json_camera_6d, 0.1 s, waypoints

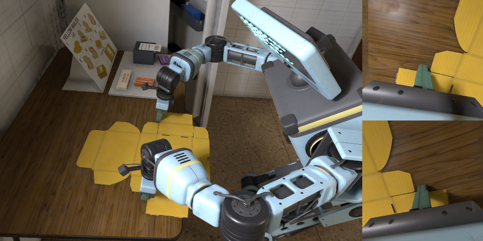R -95 -11 1250, -22 73 64, 5 -65 76, 0. L -118 245 950, -24 74 63, 3 -64 77, 0. Base. Camera 1577, 8 -75 -65
{"right": {"position": [-0.095, -0.011, 1.250], "rotation": [-0.975, -0.196, -0.109, 0.047, -0.652, 0.757], "gripper": 0.000}, "left": {"position": [-0.118, 0.245, 0.950], "rotation": [-0.971, -0.201, -0.126, 0.033, -0.638, 0.769], "gripper": 0.000}, "base": [0.000, 0.000, 0.000]}

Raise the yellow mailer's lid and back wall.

{"right": {"position": [-0.092, -0.007, 1.249], "rotation": [-0.976, -0.189, -0.110, 0.042, -0.653, 0.756], "gripper": 0.000}, "left": {"position": [-0.109, 0.250, 0.949], "rotation": [-0.974, -0.191, -0.122, 0.029, -0.637, 0.770], "gripper": 0.000}, "base": [0.000, 0.000, 0.000]}
